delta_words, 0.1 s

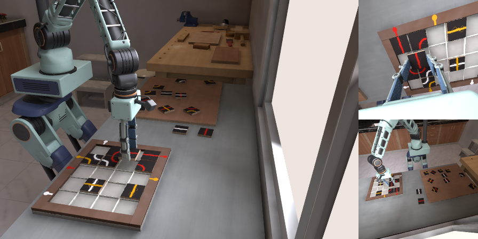R -148 503 783, 0 100 1, -18 1 -98, 54. Base. Camera 573, 1 45 89, 100 -2 0

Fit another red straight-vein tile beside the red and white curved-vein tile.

R left 6 down 8 near 12 cw 1 close 7 B500500500
